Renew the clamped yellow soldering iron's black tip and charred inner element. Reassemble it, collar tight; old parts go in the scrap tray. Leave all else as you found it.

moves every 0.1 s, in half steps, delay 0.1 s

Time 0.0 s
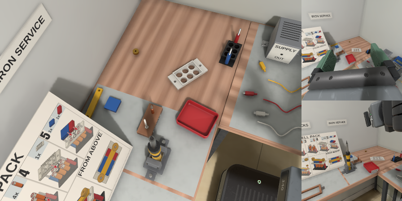C566 R563603263445507583580476555094e644598287

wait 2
R494498499500498500500
R486496499500496502500
R478494497501494504500
R470494495501492504500
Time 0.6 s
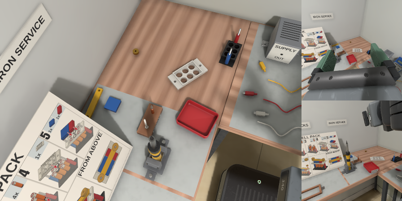C566 R561602263444507582579477556094e645597286

R460492495501490504500
R450490495501488504500
R444488495503484505500
R437488498503482505500
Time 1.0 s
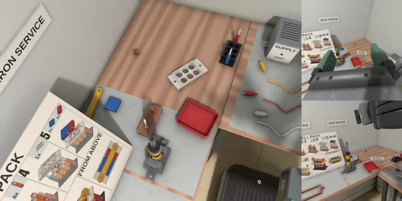C566 R552601262438505578576479562094e647595280

R430488500503480503500
R426490501504478501500
R423494505502478500500
R422500511503476497500
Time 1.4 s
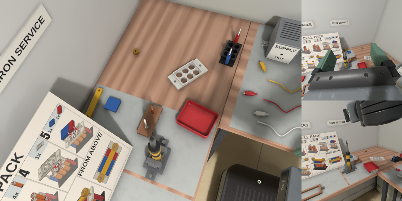C566 R538599262427502569567479571094e649591269

R422504517503474495500
R425510522502474492500
R430518529499474487500
R435526534497474485500
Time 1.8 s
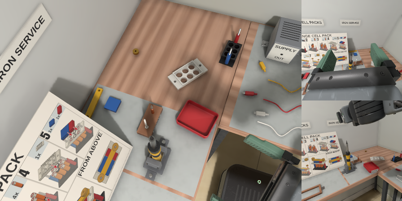C566 R521600266417505555552476582094e647587256

R443534540496474483500
R455542545494476480500
R466546550491478477500
R478550552487480476500
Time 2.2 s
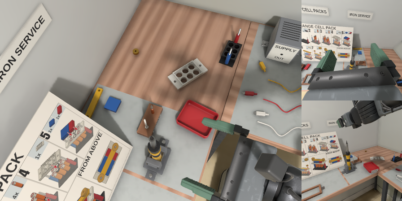C566 R510608275410519539534474590094e640584246

R490552553485480476500
R500550551485482478500
R511550550483486477500
R518548545482488479500
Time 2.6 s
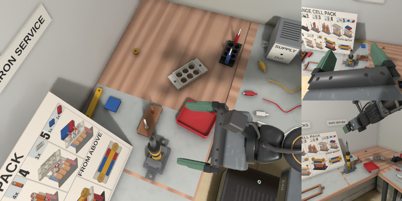C566 R509618286410537524517480596094e631582241

R524544540482488479500
R524536536482490481500
R526530531483492484500
R525528524486494489500
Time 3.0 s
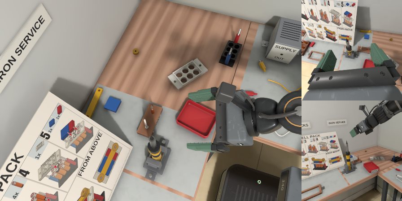C566 R514626294415551511507492599094e624580240

R521520517488496491500
R516514512492498492500
R510508509495498495500
R505504505
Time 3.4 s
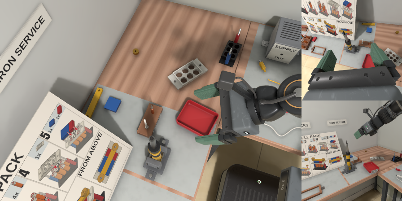C566 R518630297418557504504499600094e620580241

hold
hold
hold
R489514495500500500461
R473532492498502500500
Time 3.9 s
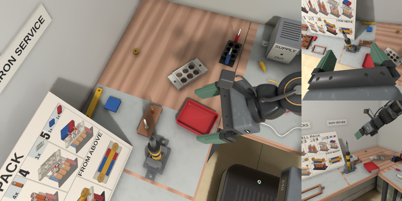C566 R518630298418557503504500600094e620580241

R456552488498502501500
R444564485
R436572483500502502500
R433576480498504501500
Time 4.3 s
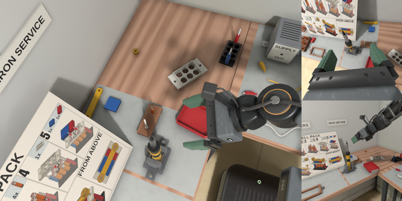C566 R510640295418557503505501600086e614579247

R435574481497504503500
R441570482
R454554487500502502500
R467536492500502502500
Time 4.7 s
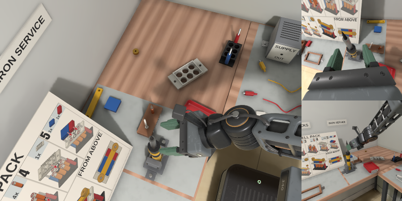C566 R497656291417556505507502600055e600580255

R484518496
hold
R500500500
hold
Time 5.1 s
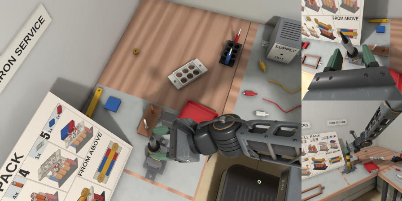C566 R492661290417556505508502600055e594582257

hold
hold
R492508500499502504492
R484516500501506506500
R477522501502508509500
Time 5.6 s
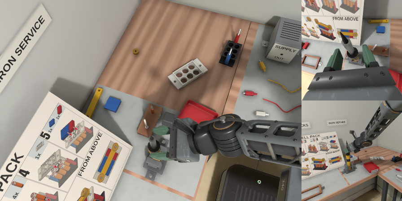C566 R492661290417555506508503600055e594582257

R477522503502510509500
R481520504500508508500
R483518502501508506475
R489510502
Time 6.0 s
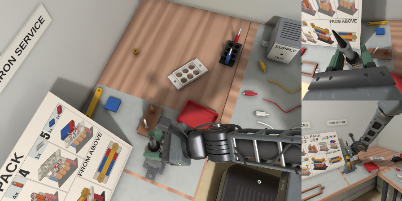C566 R487666290414550511514502599047e588584259

hold
hold
R498500500500498502500
R499500498500488502500
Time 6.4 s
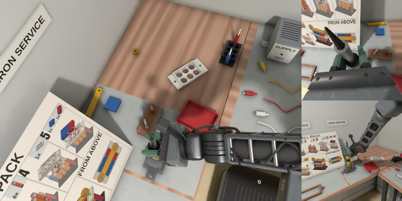C566 R486667291414549513516502599033e586584260

R497500495500474502500
R497500493500458502500
R498500489500446502500
R499500487500434502500
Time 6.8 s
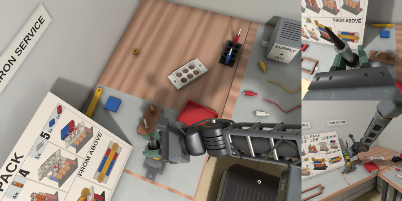C566 R486667290412548498499502600033e585585262

R501500486500422502500
R504500484500414502500
R506500485500414502500
R507500487500414502500
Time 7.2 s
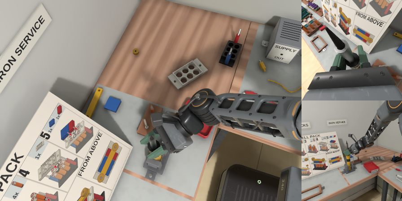C566 R486667287425547453448503585033e579591272

R509500490500414502500
R510500492500418500500
R510500494500424500500
R509500496500440500500
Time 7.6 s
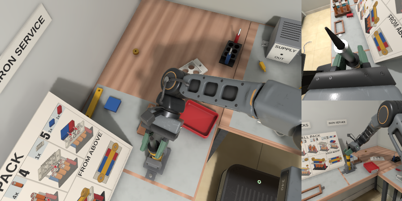C566 R489666285466547418408503540033e567603282

R505500497500458500500
R502500499500476500500
hold
hold
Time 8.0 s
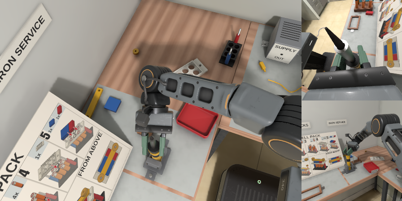C566 R490666285494546412400502508033e559613285

hold
hold
R500500500500496500510
hold
R498500500500514500500
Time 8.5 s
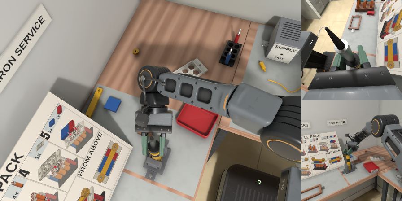C566 R490666285495546411400502506033e559613285

R494500501500536500500
R491498502500558500500
R487500505500576500500
R486500507500592500500
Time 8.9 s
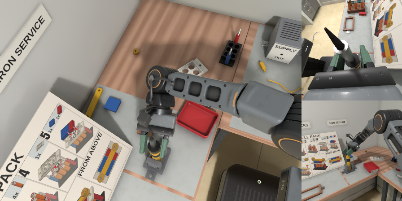C566 R489666285476546415404502528043e564607283

R486498509500600500500
R489500514500604500500
R490502516500602500500
R496502516500592500500
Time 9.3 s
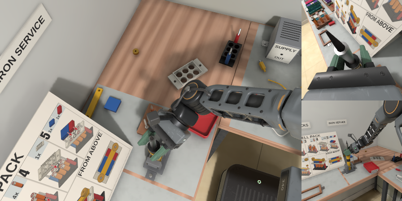C566 R486666287427546450445503583043e578591273

R499502514500578498500
R499502512500562498500
R498502508500548498500
R501502506500534500481
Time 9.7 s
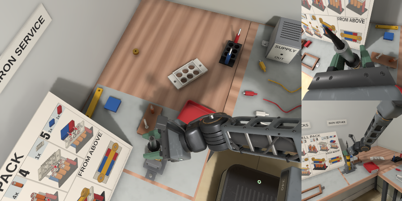C566 R486667290412548498500503600043e585585262

R501500504500520500500
R500498502500502500500
R499498498500484500500
R497498493501468502500
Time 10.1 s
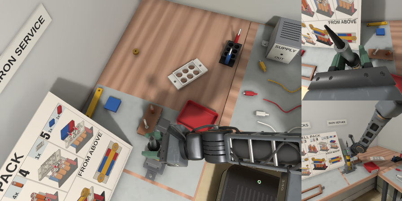C566 R486667291413549512515502599035e586584260

R498498491501452502500
R498498489500440500500
R499498485500428500500
R501498486500418500500
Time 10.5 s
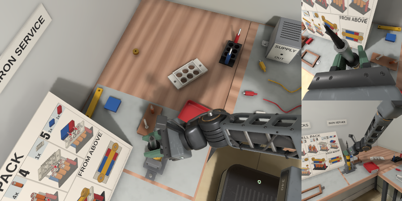C566 R486667289414548484483503599034e584586265

R504498484500414502500
R507498487500414502500
R509498488500414502500
R511498490500416500500
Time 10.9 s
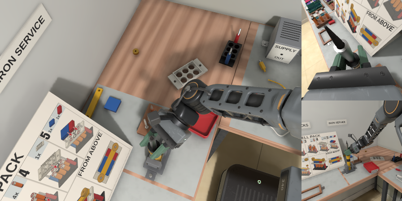C566 R487667286437547438431503572034e575594276

R512498493500422500500
R510498494500432500500
R509498496500448500500
R505498497498466500510
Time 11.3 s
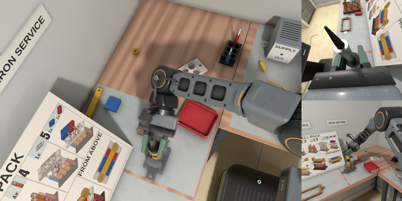C566 R489666285479546414403503524034e563608283

R502498499498480500500
R500498498500494500500
R498500500500514500500
R494500499498536500500
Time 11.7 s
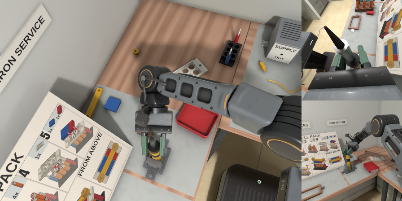C566 R490666285494546412400502508039e559613285

R491500502498558500500
R487500505500578500500
R486498507502594500500
R485498511500602500500
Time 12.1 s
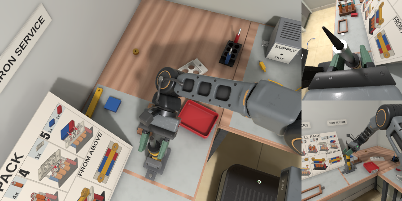C566 R488667285461546420411503545044e568602281

R489500514500604500500
R492502517500600500500
R496502516500588498500
R499502514500574498500
